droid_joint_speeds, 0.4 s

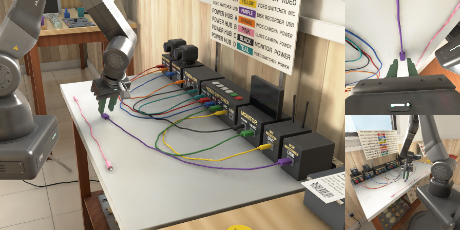R joints -22 36 112 37 47 -135, 319 156 37, -28 36 -89, -79 -61 0, 25. Torso joints 430. Camera 549 -1052 534, -1 92 -40, 100 1 0

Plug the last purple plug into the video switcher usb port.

[0.00, 0.13, 0.01, 0.09, -0.11, -0.11, 0.77, 0.000]
